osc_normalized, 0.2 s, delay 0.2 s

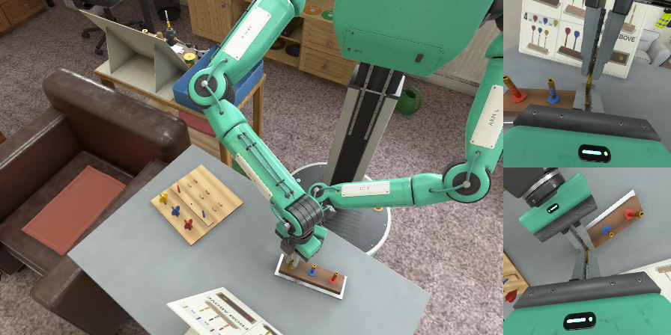R 593 -67 109, 1 2 -100, 42 91 2, 5. L 595 -67 59, 96 -9 -26, -10 -100 -1, 8. Base. Camera 992 -23 1012, -55 -23 -80, -39 92 0

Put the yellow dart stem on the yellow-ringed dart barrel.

[0.000, 0.000, 0.000, 0.002, 0.001, -0.671, 1.00, 0.000, 0.000, 0.000, 0.000, 0.000, 0.000, 0.99, 0.000, 0.000, 0.000]
